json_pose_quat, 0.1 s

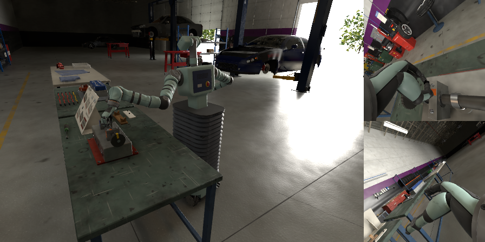R 402 -275 149, 21 98 -5, 98 -20 9, 81, tips 13 -10 103, 18 89 104, 3 90 105. L -58 811 189, -1 0 -100, 44 -90 0, 1, tips 16 -28 91, 16 -46 91, 5 -38 53. Base. Camera -1099 1230 666, 66 -64 -38, -69 -72 2
{"right": {"position": [0.402, -0.275, 0.149], "rotation": [0.408, -0.542, -0.484, -0.554], "gripper": 0.081, "thumb": [0.013, -0.010, 0.103], "index": [0.018, 0.089, 0.104], "middle": [0.003, 0.090, 0.105]}, "left": {"position": [-0.058, 0.811, 0.189], "rotation": [0.001, -0.974, -0.225, 0.003], "gripper": 0.001, "thumb": [0.016, -0.028, 0.091], "index": [0.016, -0.046, 0.091], "middle": [0.005, -0.038, 0.053]}, "base": [0.000, 0.000, 0.000]}

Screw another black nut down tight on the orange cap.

{"right": {"rotation": [0.408, -0.542, -0.483, -0.554]}, "left": {"position": [-0.059, 0.811, 0.180], "gripper": 0.000, "thumb": [0.016, -0.033, 0.089], "index": [0.017, -0.042, 0.090]}}
